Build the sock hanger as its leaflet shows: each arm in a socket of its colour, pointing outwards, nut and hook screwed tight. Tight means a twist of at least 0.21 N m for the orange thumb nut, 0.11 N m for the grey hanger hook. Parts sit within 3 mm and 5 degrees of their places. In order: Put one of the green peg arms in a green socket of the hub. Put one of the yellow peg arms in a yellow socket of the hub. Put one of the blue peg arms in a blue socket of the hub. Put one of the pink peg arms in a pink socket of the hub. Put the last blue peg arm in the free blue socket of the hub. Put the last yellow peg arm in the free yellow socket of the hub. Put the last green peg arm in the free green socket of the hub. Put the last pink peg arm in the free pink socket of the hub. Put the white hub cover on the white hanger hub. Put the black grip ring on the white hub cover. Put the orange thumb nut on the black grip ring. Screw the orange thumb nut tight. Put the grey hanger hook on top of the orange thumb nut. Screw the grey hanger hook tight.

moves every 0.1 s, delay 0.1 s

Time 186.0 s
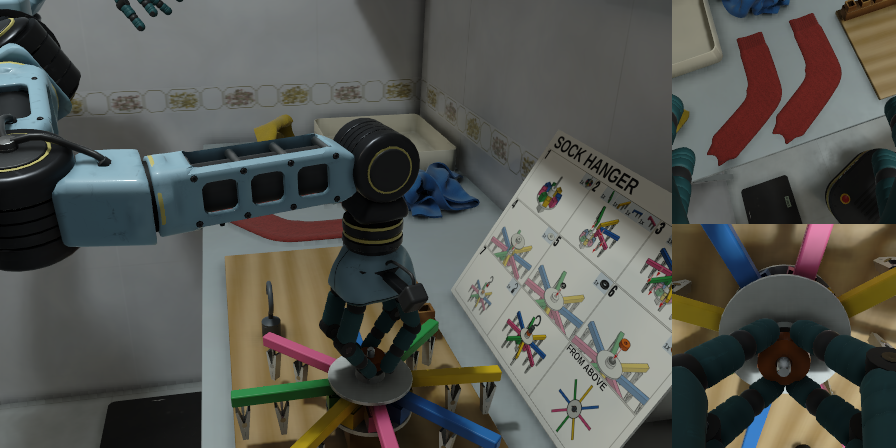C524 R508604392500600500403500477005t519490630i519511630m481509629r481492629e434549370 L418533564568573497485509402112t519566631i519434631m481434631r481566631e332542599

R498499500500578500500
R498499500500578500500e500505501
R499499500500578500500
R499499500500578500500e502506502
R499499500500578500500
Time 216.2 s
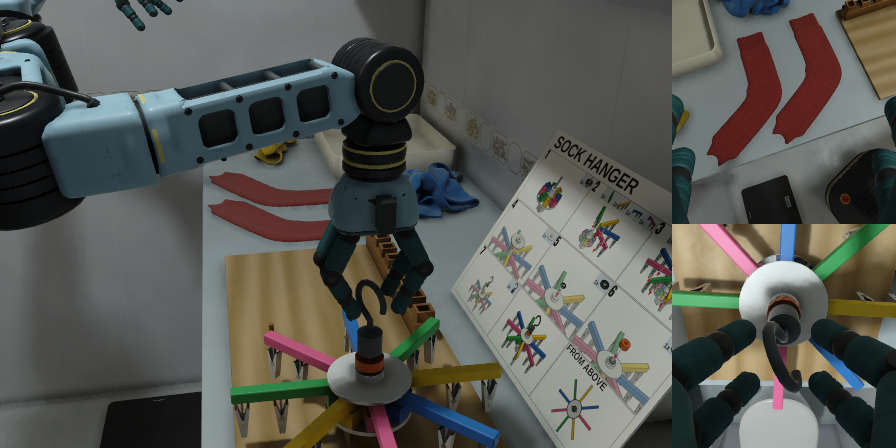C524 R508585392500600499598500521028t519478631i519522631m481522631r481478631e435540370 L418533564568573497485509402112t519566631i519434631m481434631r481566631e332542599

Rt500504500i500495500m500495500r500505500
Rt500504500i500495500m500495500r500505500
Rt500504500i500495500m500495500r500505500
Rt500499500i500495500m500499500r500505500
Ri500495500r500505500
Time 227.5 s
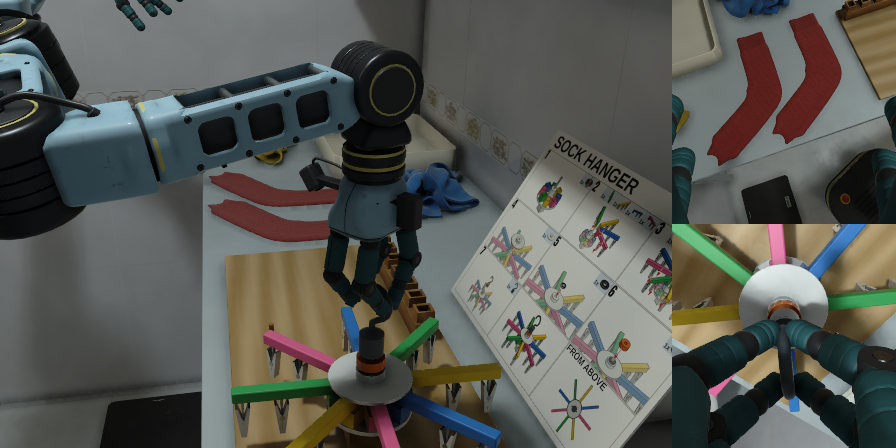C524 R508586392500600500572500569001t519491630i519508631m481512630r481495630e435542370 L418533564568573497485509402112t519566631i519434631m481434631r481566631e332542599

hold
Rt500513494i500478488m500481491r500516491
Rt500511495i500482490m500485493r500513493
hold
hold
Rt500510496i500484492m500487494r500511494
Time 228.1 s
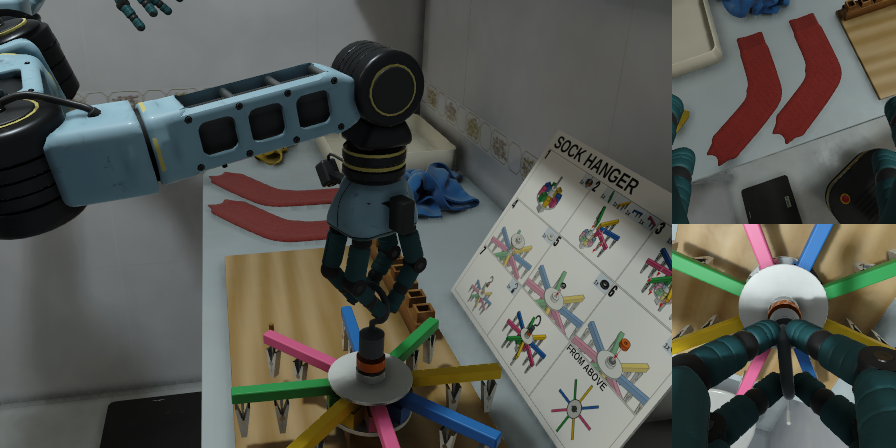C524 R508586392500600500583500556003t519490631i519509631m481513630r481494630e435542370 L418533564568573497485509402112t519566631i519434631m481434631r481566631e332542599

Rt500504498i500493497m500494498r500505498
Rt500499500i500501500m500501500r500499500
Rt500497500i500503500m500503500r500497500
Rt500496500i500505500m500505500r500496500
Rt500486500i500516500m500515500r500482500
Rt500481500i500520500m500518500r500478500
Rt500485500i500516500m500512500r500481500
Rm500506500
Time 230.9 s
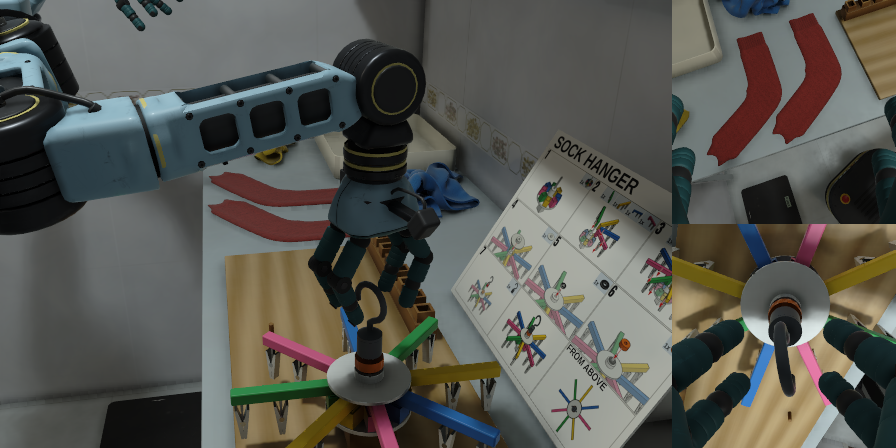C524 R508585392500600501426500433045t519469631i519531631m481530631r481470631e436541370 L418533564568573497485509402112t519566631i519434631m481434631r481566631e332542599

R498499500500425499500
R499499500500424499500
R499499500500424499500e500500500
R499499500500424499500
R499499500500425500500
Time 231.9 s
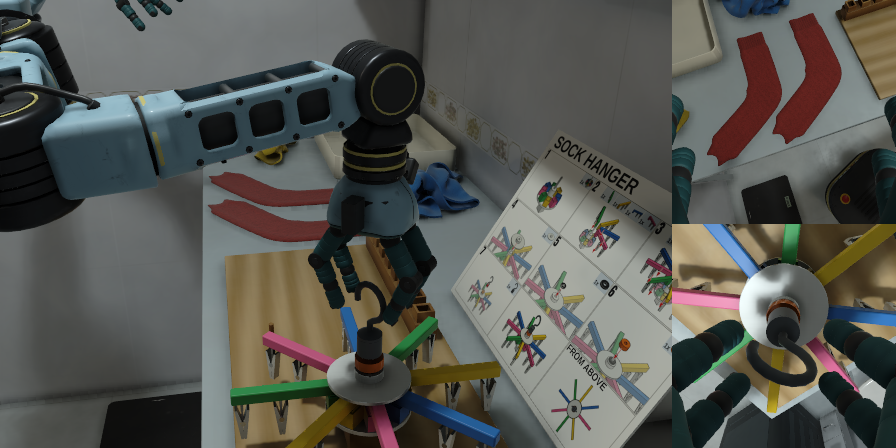C524 R508585392500600501596500471045t519469631i519531631m481530631r481470631e435540369 L418533564568573497485509402112t519566631i519434631m481434631r481566631e332542599

R499499500500443500500
R499499500500466500500
hold
hold
hold
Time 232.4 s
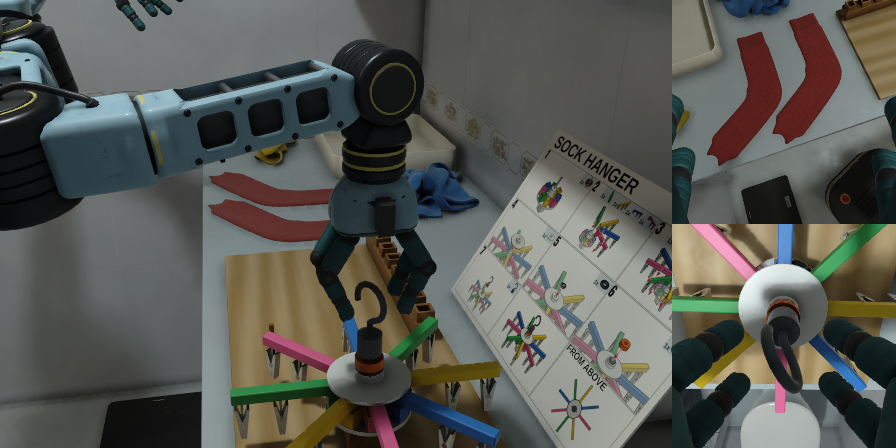C524 R508585392500600501598500520045t519469631i519531631m481530631r481470631e435540369 L418533564568573497485509402112t519566631i519434631m481434631r481566631e332542599

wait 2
Rt500505500i500495500m500495500r500504500
hold
Rt500505500i500495500r500504500
Rt500505500i500495500m500496500r500504500
Rt500505500i500495500m500496500r500504500
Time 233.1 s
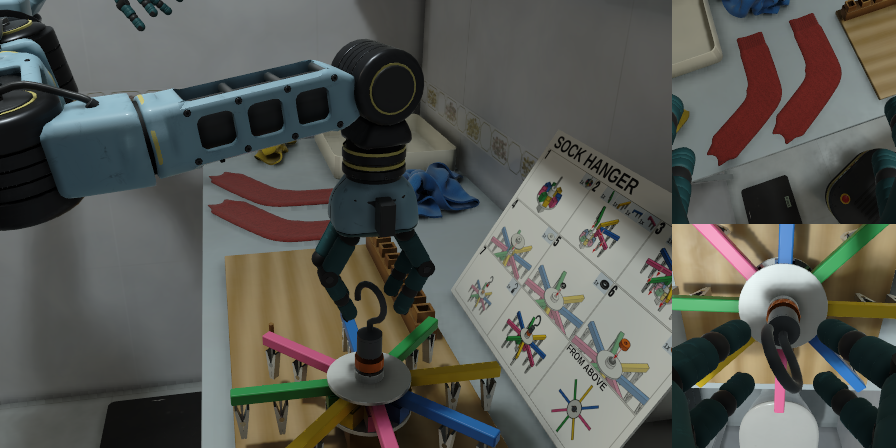C524 R508585392500600501598500520035t519474631i519526631m481526631r481474631e435540369 L418533564568573497485509402112t519566631i519434631m481434631r481566631e332542599

Rt500505500i500495500m500496500r500504500
Rt500505500i500495500m500496500r500504500
Rt500505500i500495500m500496500r500504500
Rt500505500i500495500m500496500r500504500
Rt500499500i500495500m500499500r500504500
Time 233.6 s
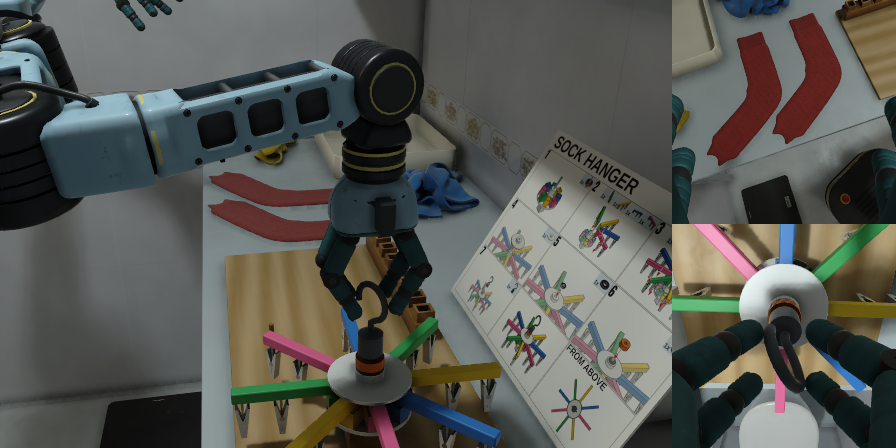C524 R508585392500600501598500520021t519482631i519519631m481521631r481479631e435540369 L418533564568573497485509402112t519566631i519434631m481434631r481566631e332542599

Rt500499500i500495500m500501500r500504501
Ri500495500r500504501
Ri500495500r500504500
Ri500495500r500505500
R499500500500509500500i500495500r500505500
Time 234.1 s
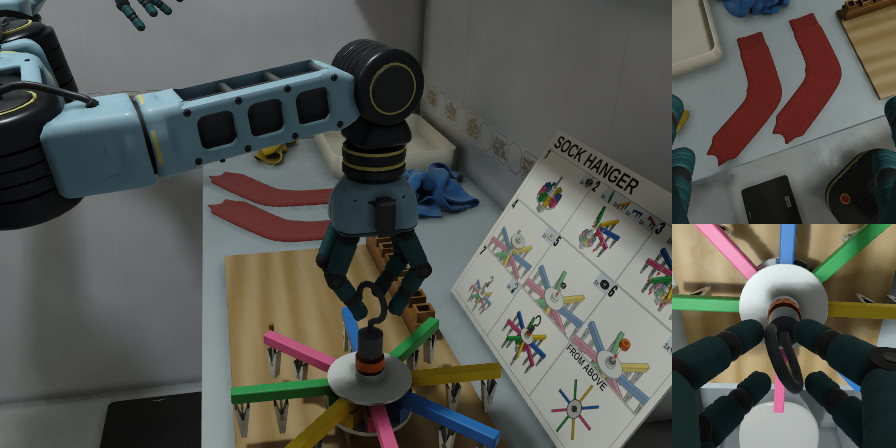C524 R508585392500600501598500520015t519481631i519512631m481521631r481485631e435540369 L418533564568573497485509402112t519566631i519434631m481434631r481566631e332542599

R499500500500530500500i500495500r500505500e502502501
R499500499500552500500i500495500r500505500
R499500499500566500500i500496500r500505500
R498500499500573500500r500505500e499503500
R498500500500575500500t500503499i500497499m500497499r500503499
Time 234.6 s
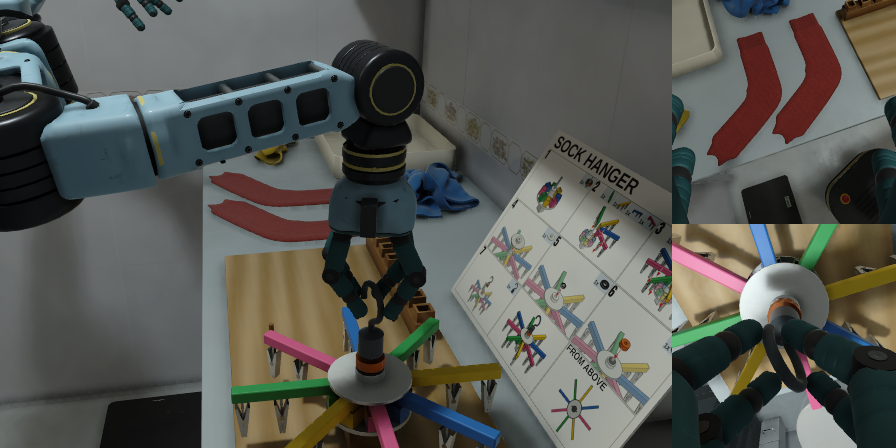C524 R508586392500600501594500466009t519480631i519505631m481522631r481492631e435540369 L418533564568573497485509402112t519566631i519434631m481434631r481566631e332542599

R499500500500575500500t500509497i500488494m500487496r500511494
R499500500500575500500t500515494i500480488m500477492r500519489
R499499500500576500500t500517493i500479486m500475490r500520487e499502500
R499499500500576500500m500480491r500516490
R499498500500576500500
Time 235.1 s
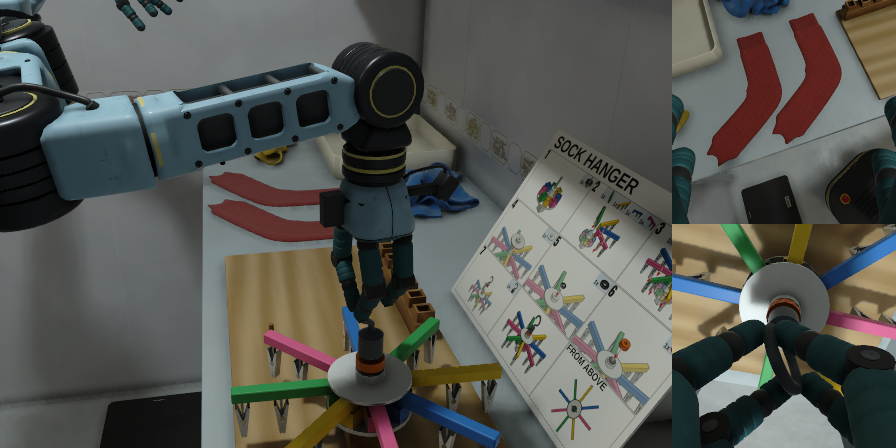C524 R508586392500600500517500402001t519483630i519501629m481516630r481500628e435541370 L418533564568573497485509402112t519566631i519434631m481434631r481566631e332542599

R499498500500576500500r500515491e499502500
R498498500500576500500
R498499500500576500500
R498499500500575500500e500501500
R499498501500575500500
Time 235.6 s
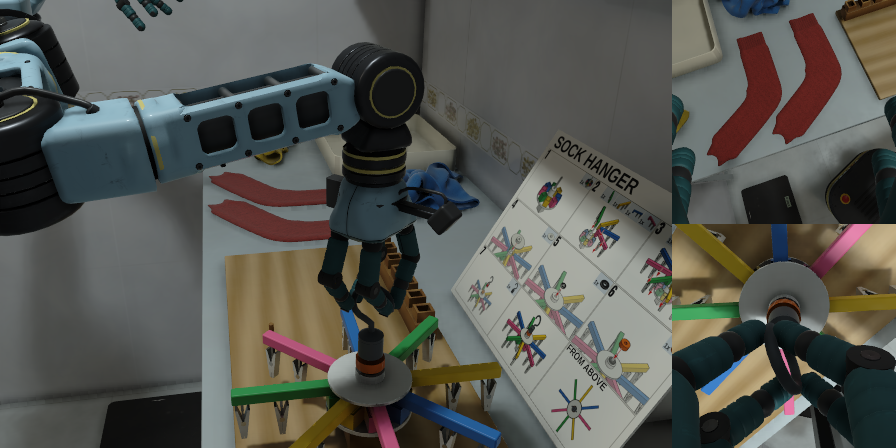C524 R508586392500600501423500436001t519483630i519501629m481516630r481500628e435541369 L418533564568573497485509402112t519566631i519434631m481434631r481566631e332542599

R499498501500576500500
R499498500500576500500e502502501
R499499500500576500500
R498499500500576500500
R498499500500576501500e502501501
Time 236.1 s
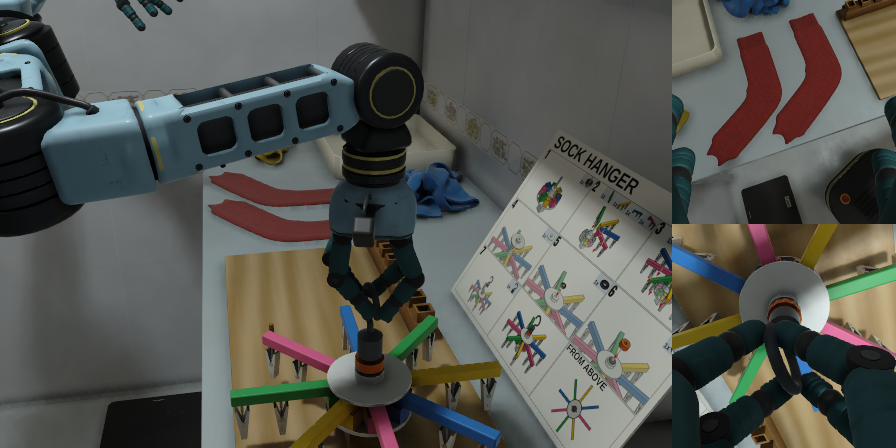C524 R508586392500600501406500535001t519483630i519501629m481516630r481500628e435541369 L418533564568573497485509402112t519566631i519434631m481434631r481566631e332542599

R498498500500576501500
R499498500500576501500
R499498500500575500500e502502501
R499499500500575500500
R498499500500576500500
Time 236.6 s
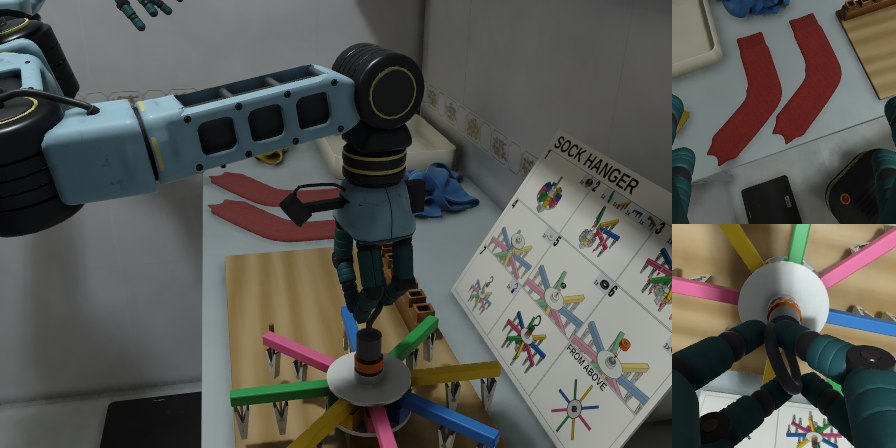C524 R508586392500600501484499599001t519483630i519501629m481516630r481500628e435542370 L418533564568573497485509402112t519566631i519434631m481434631r481566631e332542599

R498498500500576500500e500500500
R498498501500576500500
R499498501500567500500e502502501
R499498501501545500500
R498498500501524500500
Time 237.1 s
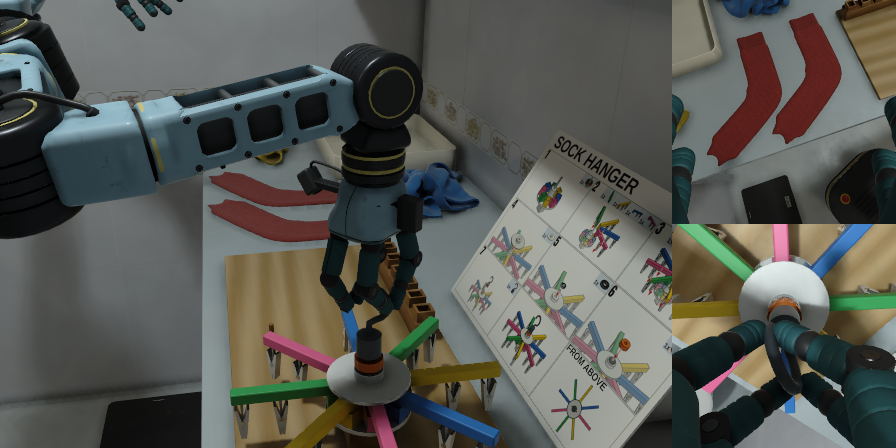C524 R508586392500600500575500566001t519483630i519501629m481516630r481500628e435542370 L418533564568573497485509402112t519566631i519434631m481434631r481566631e332542599

hold
R498498500500503500500t500512496i500486492m500486495r500510494
Rt500510496i500488492m500488495r500508495
hold
Ri500487492
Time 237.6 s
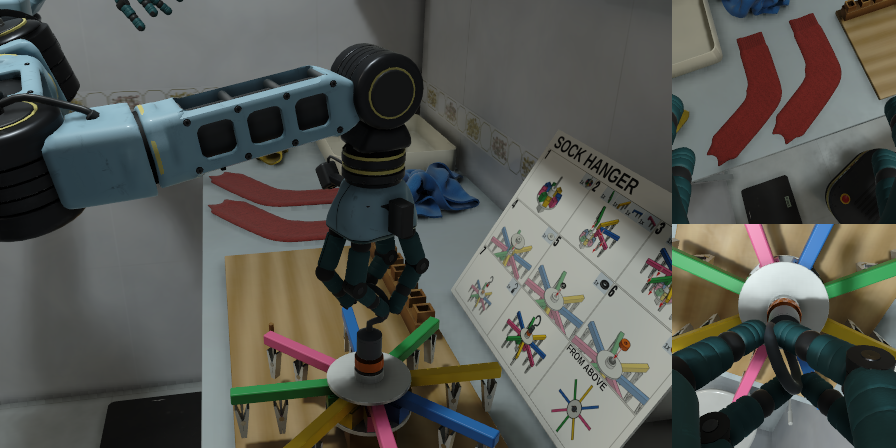C524 R508586392500600500583500555002t519483630i519501629m481517630r481499628e435542370 L418533564568573497485509402112t519566631i519434631m481434631r481566631e332542599

hold
hold
R498497501
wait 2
Rt500509497i500488494m500489496r500508496
Rt500504499i500495498m500495499r500503499
Rt500499500i500501500m500501500r500499500
Rt500497500i500503500m500503500r500497500
Rt500495500i500504500m500504500r500495500
Rt500485500i500526500m500515500r500476501
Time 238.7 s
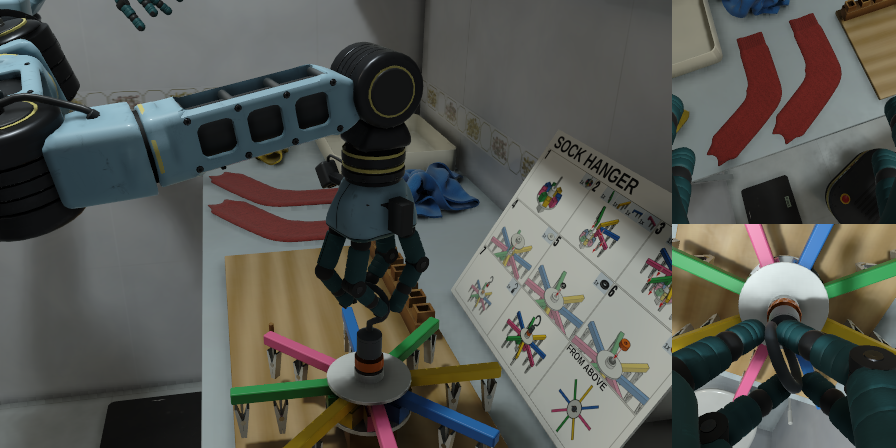C524 R508586392500600500583499556007t519481630i519504630m481519630r481497628e435542370 L418533564568573497485509402112t519566631i519434631m481434631r481566631e332542599

Rt500487501i500525501m500515501r500475503
Rt500493500m500509500r500479502
Rt500499500i500510500m500502500r500489501
Rr500494500
R498499500500498500500
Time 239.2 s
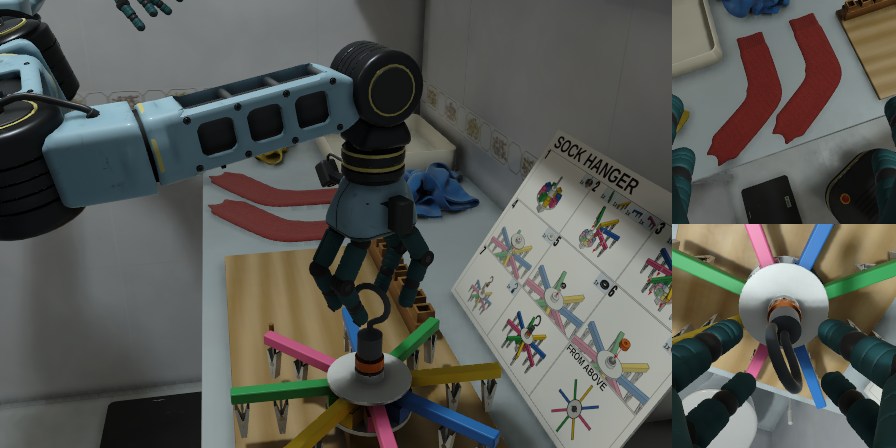C524 R508586392500600500583500556043t519469631i519529631m481532631r481472631e435542370 L418533564568573497485509402112t519566631i519434631m481434631r481566631e332542599

R498499500500481500500
R499499500500458500500
R499499500500439500500e500500500
R499499500500429500500
R499499500500425499500
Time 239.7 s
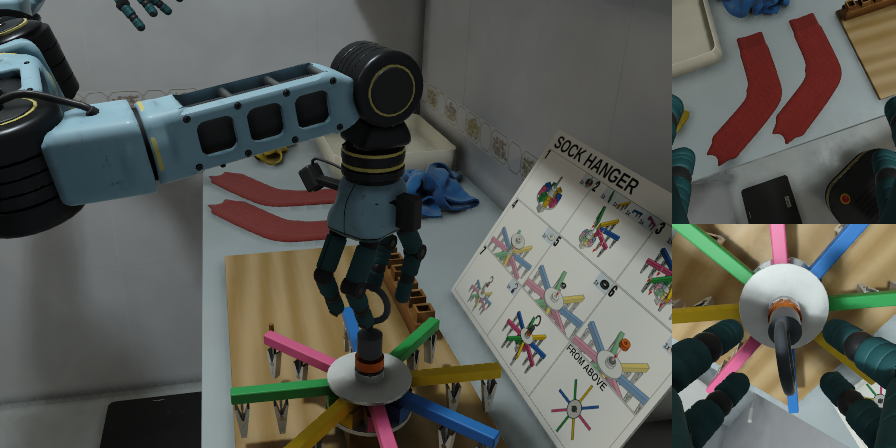C524 R508586392500600501550499587045t519469631i519530631m481531631r481470631e435542370 L418533564568573497485509402112t519566631i519434631m481434631r481566631e332542599

R499499500500424499500e500499500
R498499500500423499500
R498499500499423500500e499502500
R498499500499423500500
R499499500499423500500
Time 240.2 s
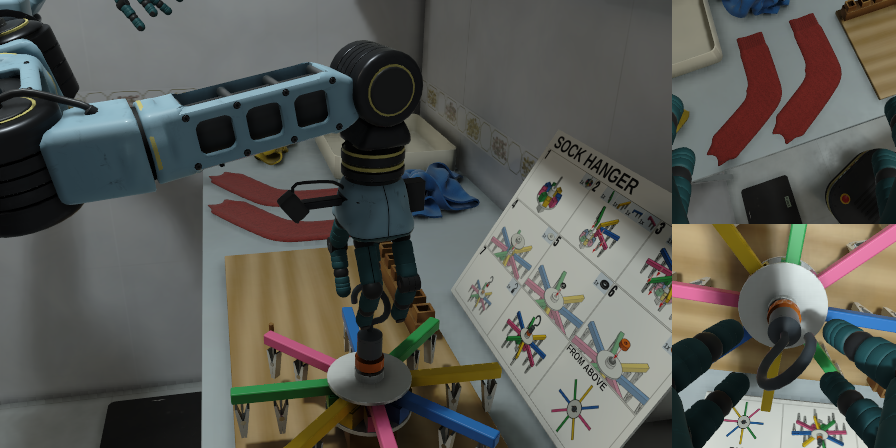C524 R508586392500600501449500586045t519469631i519530631m481531631r481469631e435542370 L418533564568573497485509402112t519566631i519434631m481434631r481566631e332542599

R499499500500423499500
R499499500500423499500e500500500
R499499500500424499500
R499499500500424499500
R499499500500424500500e502501501
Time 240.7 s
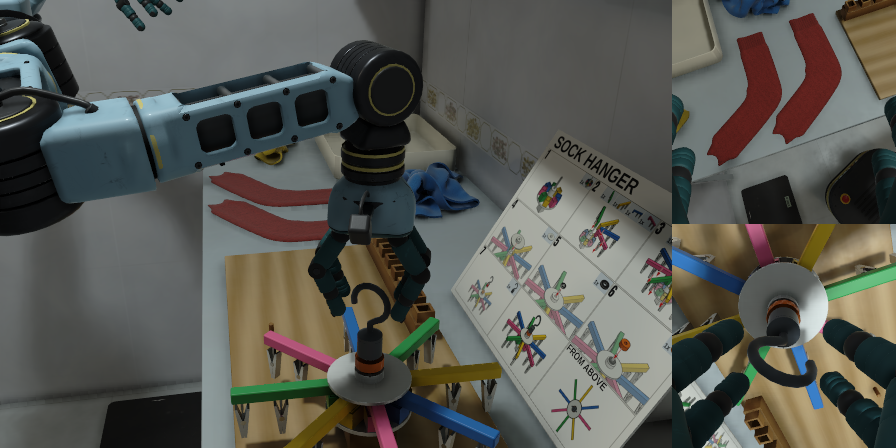C524 R508586392500600500400500507045t519469631i519530631m481531631r481469631e435541369 L418533564568573497485509402112t519566631i519434631m481434631r481566631e332542599

R499499500500425500500
R499499500500442500500
R498499500500465499500
hold
hold
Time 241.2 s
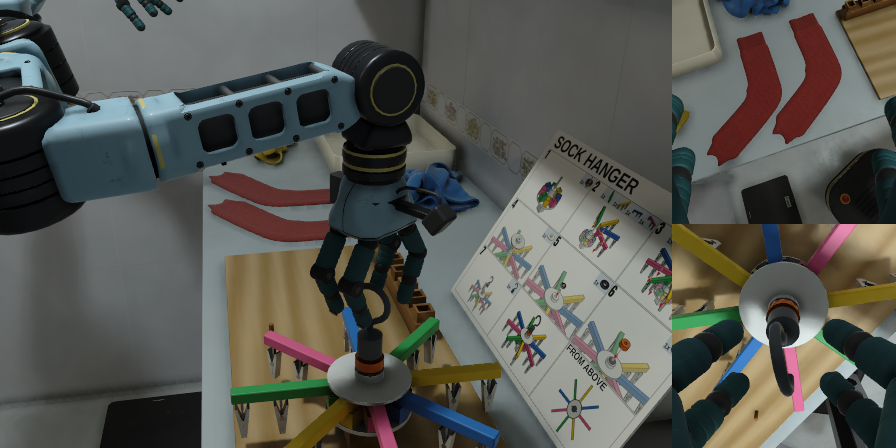C524 R508585392500600501434500425045t519469631i519530631m481531631r481469631e435541369 L418533564568573497485509402112t519566631i519434631m481434631r481566631e332542599

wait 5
R499500500
hold
hold
hold
Rt500504500i500495500m500495500r500504500
hold
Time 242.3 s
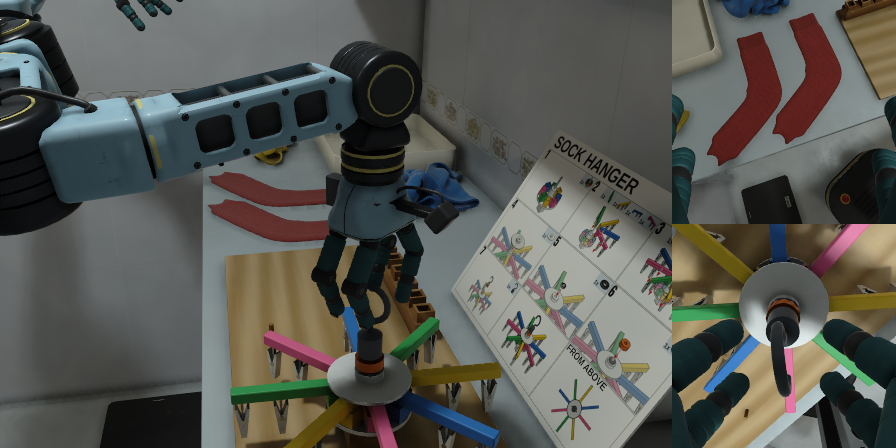C524 R508586392500600501435501424043t519470631i519530631m481530631r481470631e435541369 L418533564568573497485509402112t519566631i519434631m481434631r481566631e332542599

Rt500504500r500505500
Rt500504500i500495500m500495500r500504500
Rt500504500i500495500r500504500
Rt500504500i500495500m500496500r500504500
Rt500504500i500495500m500496500r500504500
Rt500504500i500495500m500496500r500504500
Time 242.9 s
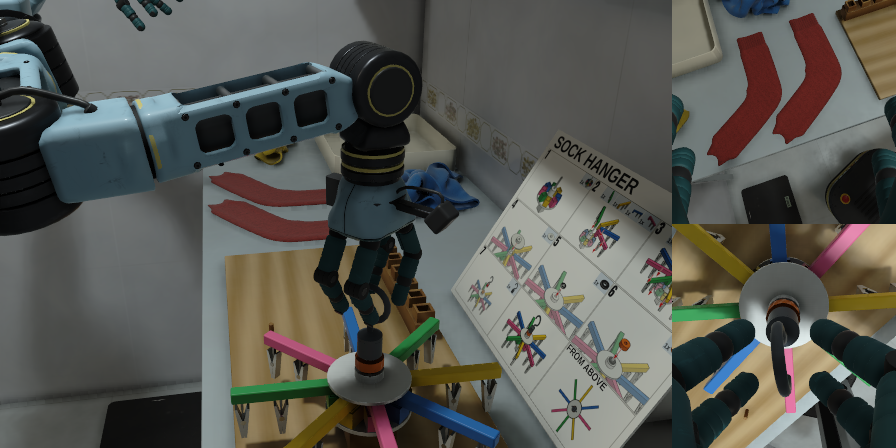C524 R508586392500600501435501424028t519477631i519522631m481523631r481477631e435541369 L418533564568573497485509402112t519566631i519434631m481434631r481566631e332542599

Rt500504500i500495500m500496500r500504500
Rt500504500i500495500m500496500r500504500
Rt500504500i500495500m500496500r500504500
Rt500504500i500495500m500496500r500499500
Rt500504500i500495500m500496500
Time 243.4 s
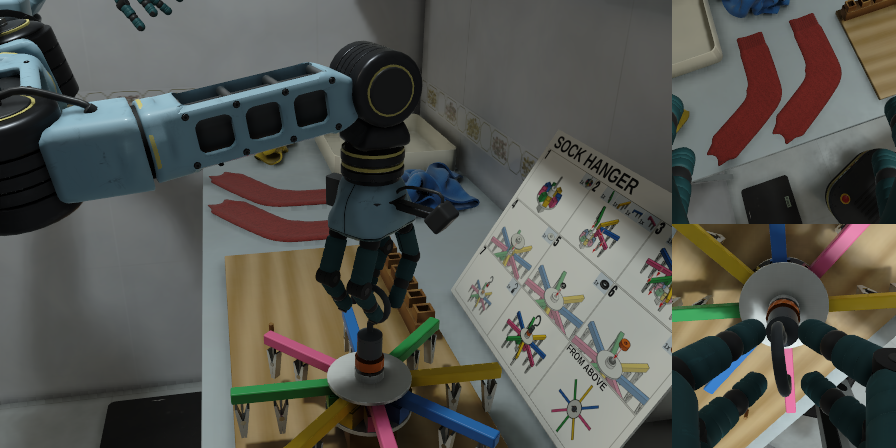C524 R508586392500600501435501424015t519483631i519515631m481518631r481482631e435541369 L418533564568573497485509402112t519566631i519434631m481434631r481566631e332542599

Rt500504500i500495500m500496500
Rt500504500i500495500m500496500r500498500
Rt500502500i500495500m500501500
Rt500499500i500495500
Rt499501499i500498499m500498499r500502499
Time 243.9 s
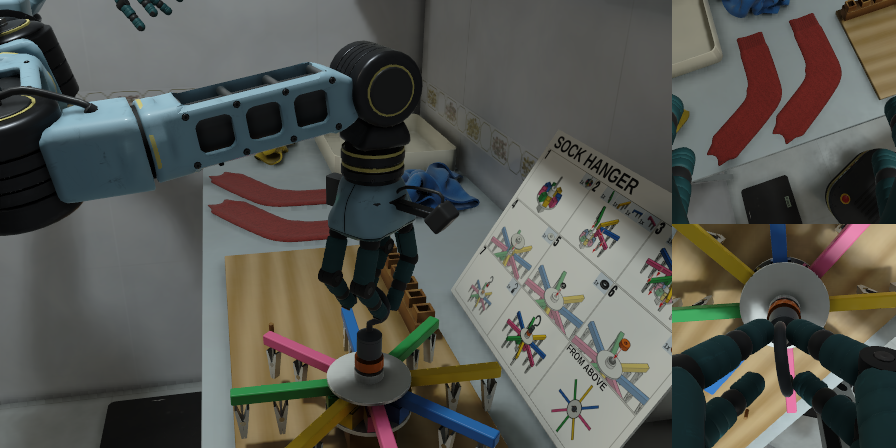C524 R508586392500600501435501424005t519487631i519508631m481515631r481479631e435541369 L418533564568573497485509402112t519566631i519434631m481434631r481566631e332542599

Rt499509496i500489494m500487495r500512496
Rt500516493i500482489m500478490r500521492
Rt500517492i500478486m500477488r500523490
Ri500478487m500485493r500516493
hold
hold
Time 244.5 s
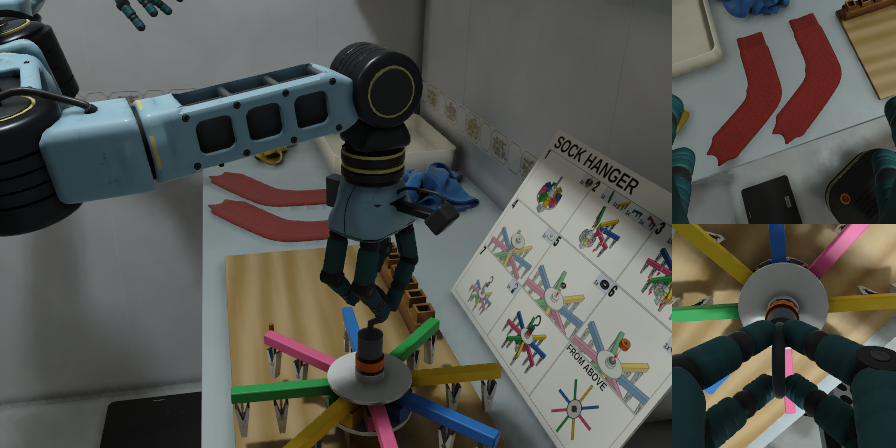C524 R508586392500600501435501424001t519489630i519506630m481507628r481489628e435541369 L418533564568573497485509402112t519566631i519434631m481434631r481566631e332542599

R499499500500509500500m500485492
R499499500500531500500
R499499500500553501500e502501501
R500500500500567501500
R500500500500573501500
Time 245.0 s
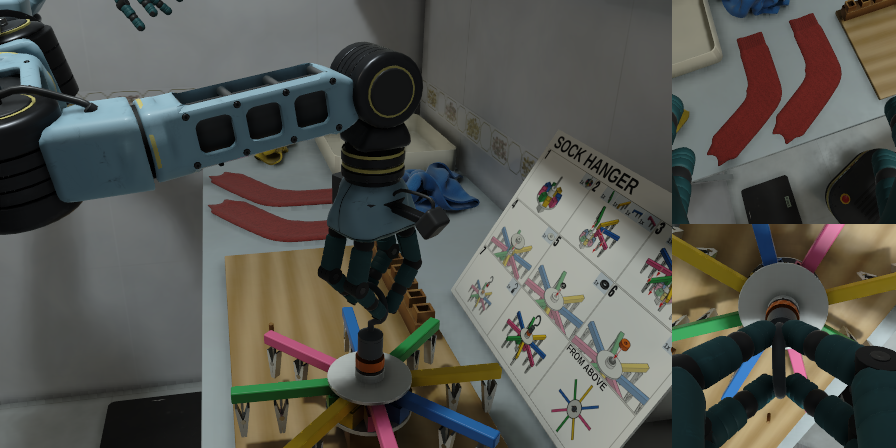C524 R508586392500600501413500451001t519489630i519506630m481507629r481489628e435541370 L418533564568573497485509402112t519566631i519434631m481434631r481566631e332542599

R499500500500576500500e502502501
R499500500500577500500
R499500500500577500500
R499500500500577500500e502502501
R499500500500577501500
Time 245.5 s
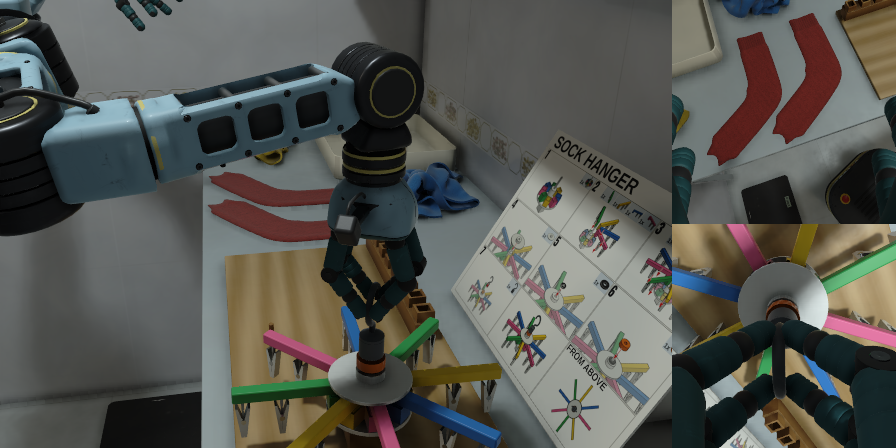C524 R508586392500600501409500542001t518489630i519506630m481507629r481489628e435541370 L418533564568573497485509402112t519566631i519434631m481434631r481566631e332542599

R499500500500577501500
R499500499500577501500e500501500
R499500499500577500500
R499500499500577500500
R499500500500577500500e499502500
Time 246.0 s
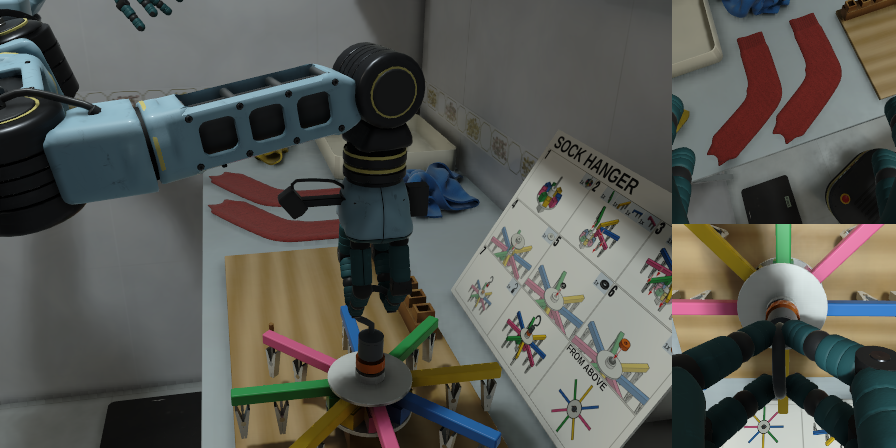C524 R508586392500600501504499600001t518489630i519506630m481507629r481489628e435541370 L418533564568573497485509402112t519566631i519434631m481434631r481566631e332542599

R499500500500576500500
R499500500500568500500
R499500499500546500500
hold
Ri499478487m499486493
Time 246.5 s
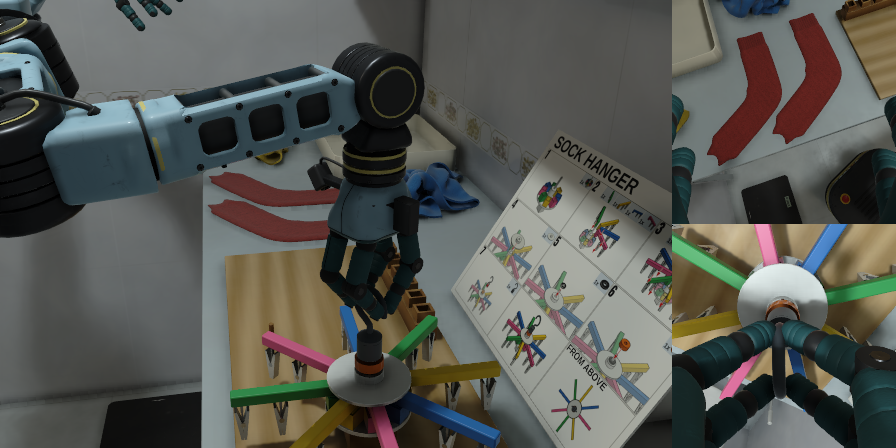C524 R508586392500600500581500559001t518489630i519506630m481507629r481489628e435541370 L418533564568573497485509402112t519566631i519434631m481434631r481566631e332542599

hold
R499500500500501500500
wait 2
Rt500513494i499481489m499488494r499513494
Rt500506498i500492496m500495498r500506498
Rt500499500i500501500m500501500r500499500
Rt500497500i500503500m500503500r500497500
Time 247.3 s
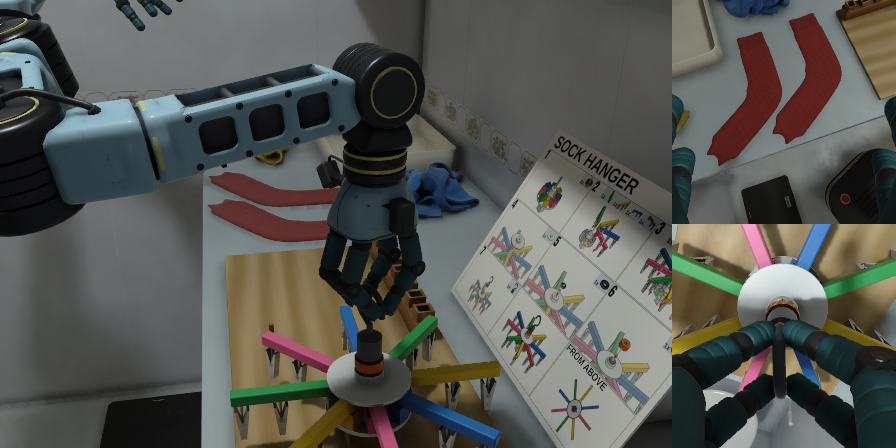C524 R508586392500600501583500555003t518488630i519507630m481508629r481489628e435541370 L418533564568573497485509402112t519566631i519434631m481434631r481566631e332542599

Rt500495500i500504500m500504500r500495500
Rt500485501i500520500m500517501r500483502
Rt500484501i500523501m500520502r500482503
Ri500518500r500488502
Ri500509500r500494501
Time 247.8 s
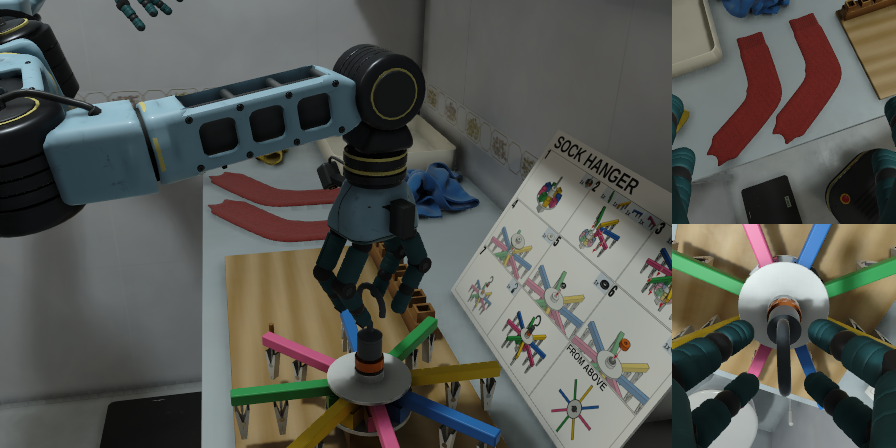C524 R508586392500600501583500555036t518473631i519525631m481524631r481473630e435541370 L418533564568573497485509402112t519566631i519434631m481434631r481566631e332542599

hold
R499499500500499500500m500502500
R499499500500482500500r500499500e499503500
R498499500500461500500
R498499500500443499500
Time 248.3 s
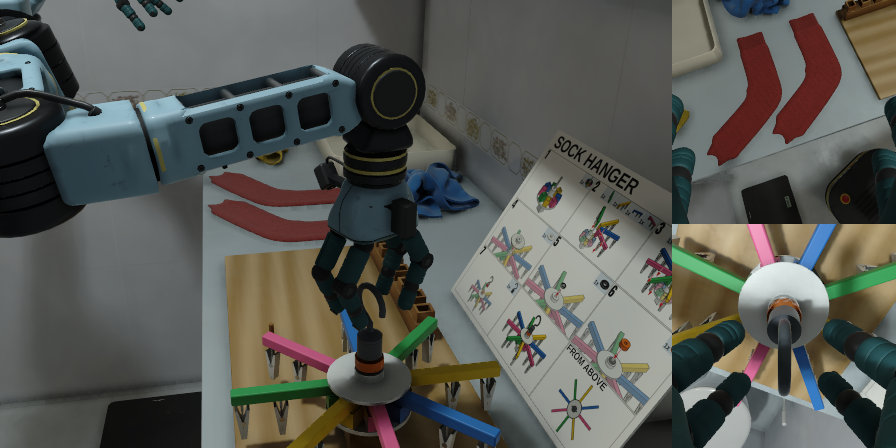C524 R508586392500600501573500568044t518470631i519530631m481530631r481470631e435542370 L418533564568573497485509402112t519566631i519434631m481434631r481566631e332542599

R498499500500434499500e500500500
R499498500500430499500
R499498500500429500500
R499499500500429500500e502501501
R499499500500429500500
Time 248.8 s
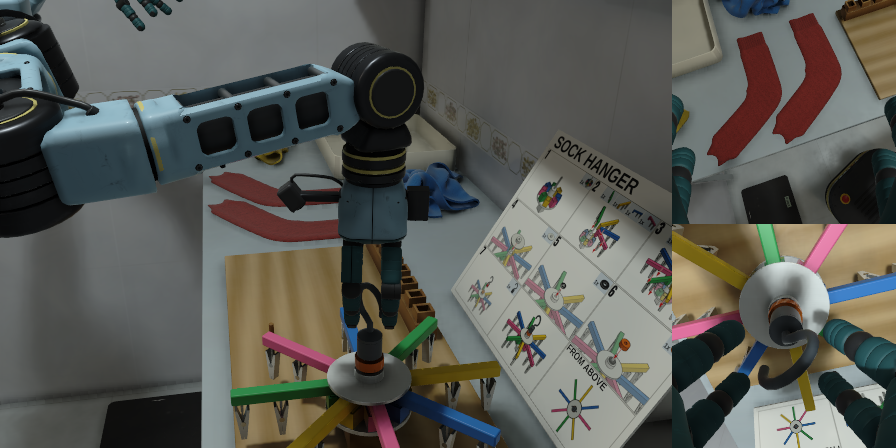C524 R508586392500600501497499600044t518470631i519530631m481530631r481470631e435541370 L418533564568573497485509402112t519566631i519434631m481434631r481566631e332542599

R499499500500429499500
R499499500500429499500
R498499500500429499500e500500500
R498499501500429499500
R499499501500429499500
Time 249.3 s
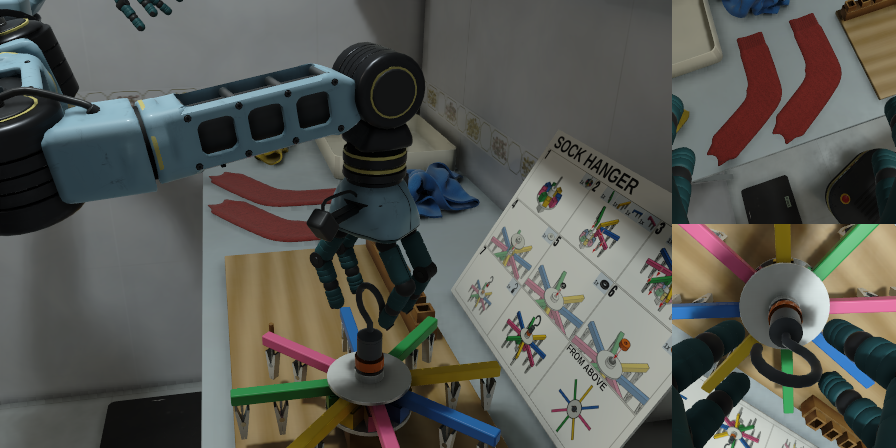C524 R508586392500600501415499552044t518470631i519530631m481530631r481470631e435541370 L418533564568573497485509402112t519566631i519434631m481434631r481566631e332542599

R499499500500429499500e500499500
R499499500500429499500
R499499500500430499500e502501501
R499499500500446499500
R499499500500468500500
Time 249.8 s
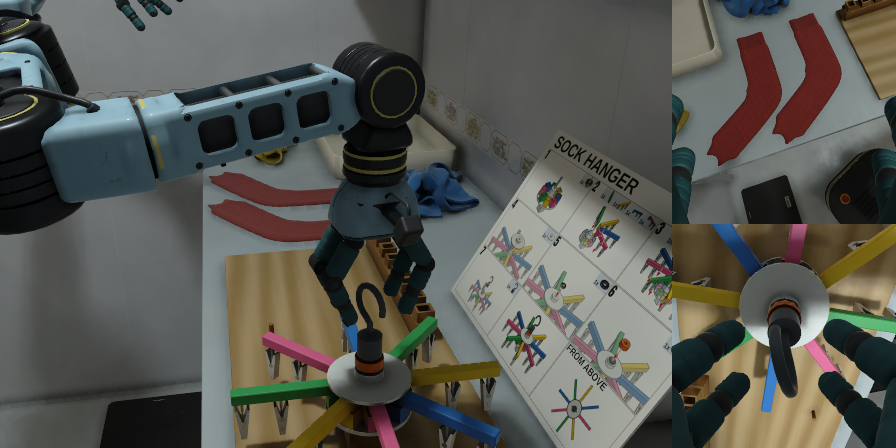C524 R508586392500600501412501452044t518470631i519530631m481530631r481470631e435541370 L418533564568573497485509402112t519566631i519434631m481434631r481566631e332542599

hold
hold
hold
hold
Rt500505500i500495500m500495500r500505500
hold
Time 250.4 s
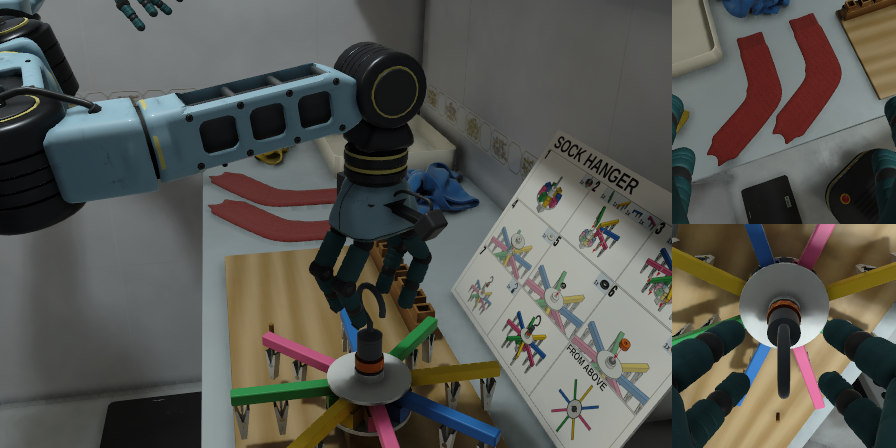C524 R508586392500600501419500442044t518470631i519530631m481530631r481470631e436541370 L418533564568573497485509402112t519566631i519434631m481434631r481566631e332542599

Rt500505500i500495500m500495500
Rt500505500i500495500m500495500r500505500
Rt500505500i500495500m500495500r500505500
Rt500505500i500495500m500495500
Rt500505500i500495500m500495500r500505500
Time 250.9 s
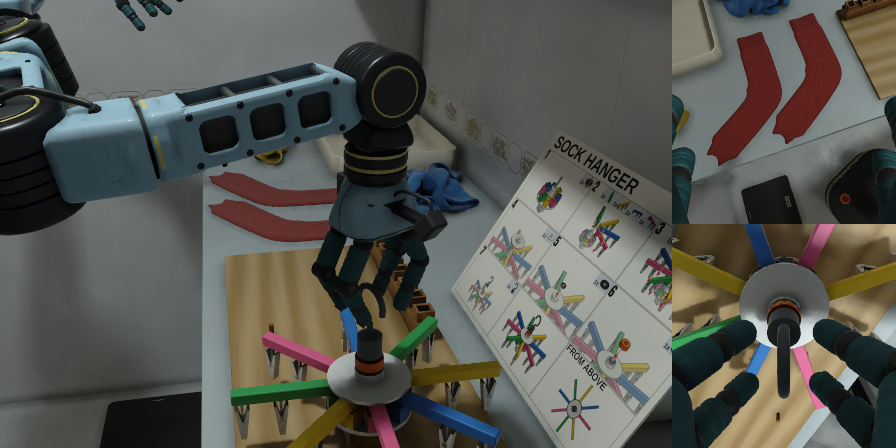C524 R508586392500600501418500442028t518478631i519523631m481523631r481477631e436541370 L418533564568573497485509402112t519566631i519434631m481434631r481566631e332542599

Rt500505500i500495500m500495500r500505500
Rt500505500i500495500m500495500
Rt500505500i500495500m500495500r500505500
Rt500505500i500495500m500495500r500504500
Rt500505500i500495500m500495500r500504500
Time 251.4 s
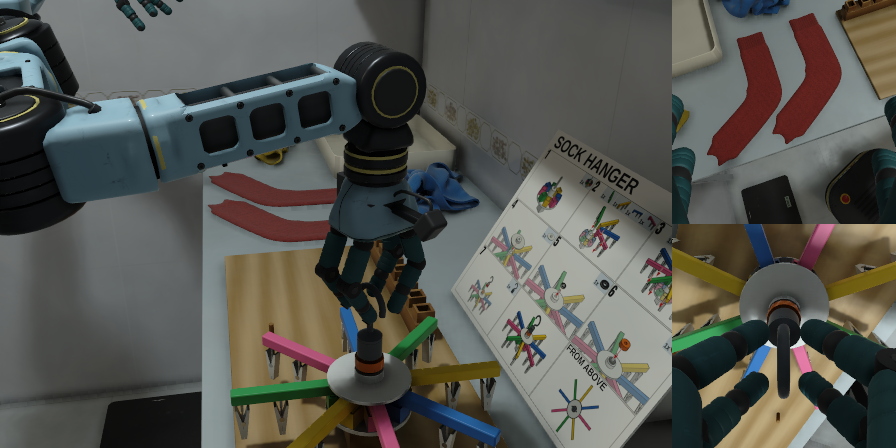C524 R508586392500600501418500442014t518486631i519516631m481516631r481484631e436541370 L418533564568573497485509402112t519566631i519434631m481434631r481566631e332542599

Rt500505500i500495500m500495500r500504500
Rt500505500i500495500m500495500r500504500
Rt500505500i500495500m500495500r500504500
Rt500499500i500501500m500499500r500504500
Ri500501500m500501500r500504501
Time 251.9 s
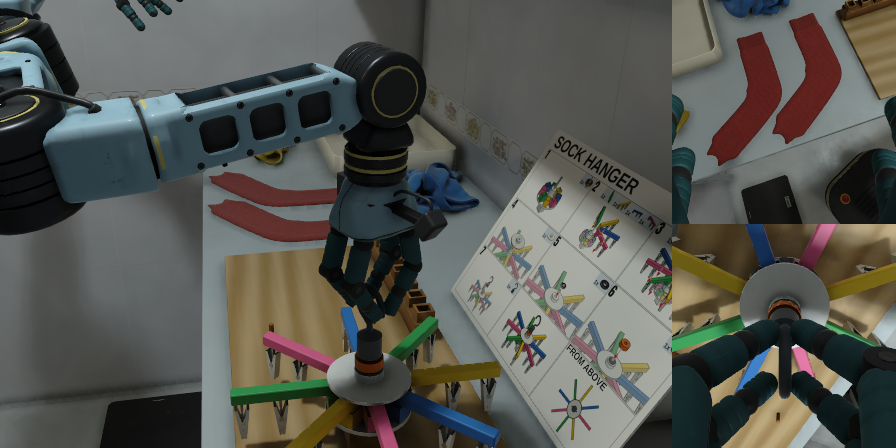C524 R508586392500600501418500442004t518491632i519511632m481510631r481489631e436541370 L418533564568573497485509402112t519566631i519434631m481434631r481566631e332542599

Rt500503499i500496499m500497499r500501500
Rt500510496i500486494m500487494r500511495
Rt500516493i500477489m500478489r500520489
R498500500500504499500t500518490i500474485m500474485r500524485
R498500500500516499500t500517491m500476486r500523486
R498499501500528500500t500513494i500480490m500482491r500517491
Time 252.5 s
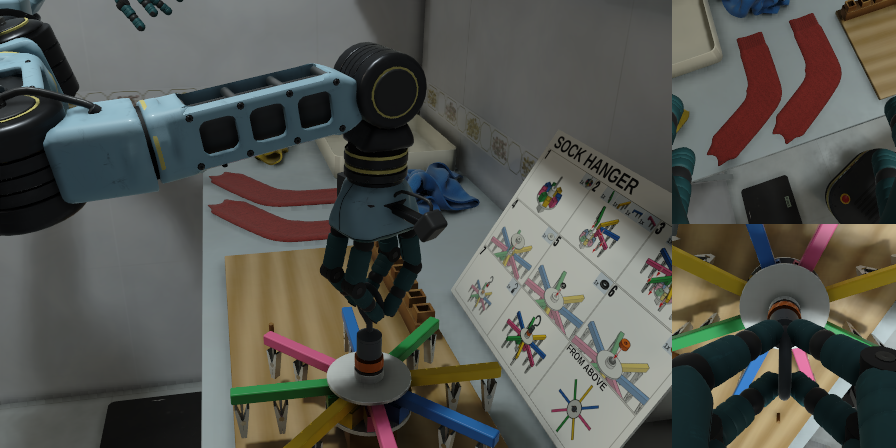C524 R508586392500600501417500444000t518493630i519509631m481508630r481492630e435541370 L418533564568573497485509402112t519566631i519434631m481434631r481566631e332542599

R498499501500537500500t500512495i500482491m500484492r500514493
R498500501500536500500e500501500
R498500501500525500500t500513493i500481490m500482490r500515492
Rt500515492i500479489m500479489r500518491
Rt500517491i500477488m500477487r500520489
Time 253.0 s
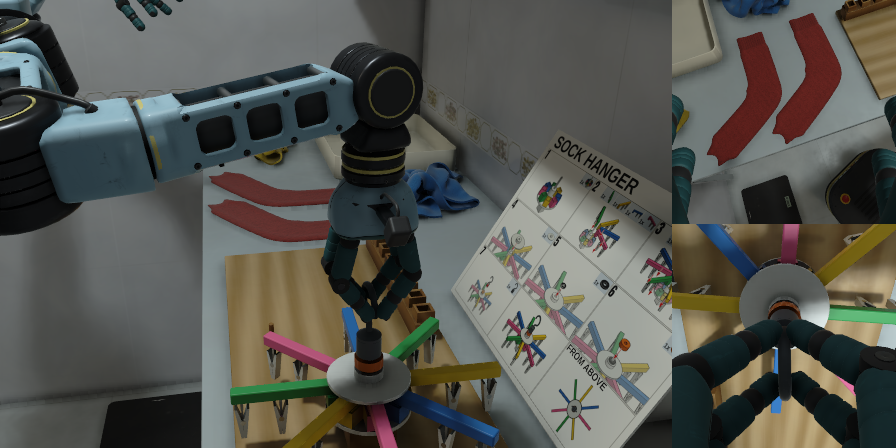C524 R508586392500600501402500482001t518492631i519509631m481508631r481492630e435541369 L418533564568573497485509402112t519566631i519434631m481434631r481566631e332542599

Rt500518491i500477487m500476486
Ri500477487
hold
R499499500500504500500
R499499500500509500500
R499499501500509500500
